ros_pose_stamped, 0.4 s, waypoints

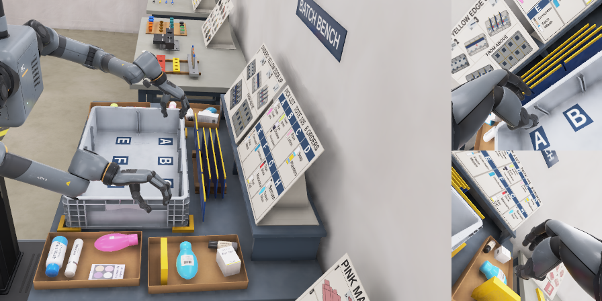R 540 -393 184, 53 -32 -79, 84 7 54, 43, tips 17 15 124, 26 75 125, 6 75 125, -15 75 121. L 589 153 181, 0 0 -100, -100 0 0, 43, tips 17 -15 124, 26 -75 125, 6 -75 125, -15 -75 121. Base. Camera 559 -1372 972, 14 84 -52, 99 -10 9
right_pose: {position: {x: 0.5399, y: -0.3927, z: 0.1845}, orientation: {x: 0.677, y: 0.660, z: 0.084, w: 0.316}}
right_gripper: {position: 0.0432}
right_thumb: {thumb_x: 0.0170, thumb_y: 0.0153, thumb_z: 0.1239}
right_index: {index_x: 0.0261, index_y: 0.0750, index_z: 0.1249}
right_middle: {middle_x: 0.0056, middle_y: 0.0752, middle_z: 0.1247}
right_ring: {ring_x: -0.0151, ring_y: 0.0749, ring_z: 0.1212}
left_pose: {position: {x: 0.5892, y: 0.1531, z: 0.1805}, orientation: {x: 0.707, y: -0.707, z: -0.002, w: 0.002}}
left_gripper: {position: 0.0432}
left_thumb: {thumb_x: 0.0171, thumb_y: -0.0154, thumb_z: 0.1239}
left_index: {index_x: 0.0261, index_y: -0.0750, index_z: 0.1249}
left_middle: {middle_x: 0.0056, middle_y: -0.0751, middle_z: 0.1247}
left_ring: {ring_x: -0.0151, ring_y: -0.0748, ring_z: 0.1212}
base: {forward: 0.0000, left: 0.0000, turn_left: 0.000}

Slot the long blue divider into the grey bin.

right_pose: {position: {x: 0.6061, y: -0.3408, z: 0.1988}, orientation: {x: 0.813, y: 0.502, z: 0.042, w: 0.292}}
right_gripper: {position: 0.0244}
right_thumb: {thumb_x: 0.0169, thumb_y: 0.0236, thumb_z: 0.1229}
right_index: {index_x: 0.0255, index_y: 0.0645, index_z: 0.1239}
right_middle: {middle_x: 0.0056, middle_y: 0.0663, middle_z: 0.1248}
right_ring: {ring_x: -0.0147, ring_y: 0.0660, ring_z: 0.1212}
left_pose: {position: {x: 0.6464, y: 0.2060, z: 0.1715}, orientation: {x: 0.707, y: -0.707, z: 0.002, w: 0.004}}
left_gripper: {position: 0.0243}
left_thumb: {thumb_x: 0.0171, thumb_y: -0.0236, thumb_z: 0.1230}
left_index: {index_x: 0.0255, index_y: -0.0645, index_z: 0.1239}
left_middle: {middle_x: 0.0056, middle_y: -0.0662, middle_z: 0.1247}
left_ring: {ring_x: -0.0147, ring_y: -0.0658, ring_z: 0.1212}
base: {forward: -0.0001, left: 0.0000, turn_left: 0.000}
